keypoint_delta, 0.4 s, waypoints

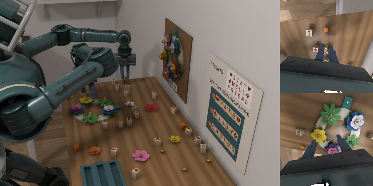R -226 678 1239, 7 100 7, 67 0 -74, 66. L -68 692 1447, 0 100 0, 100 0 -6, 15. Base. Camera 753, 1 48 88, 100 -1 0

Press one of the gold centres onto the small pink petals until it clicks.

R597497368517499505471500475 L411484385491499488507499509 B500500500
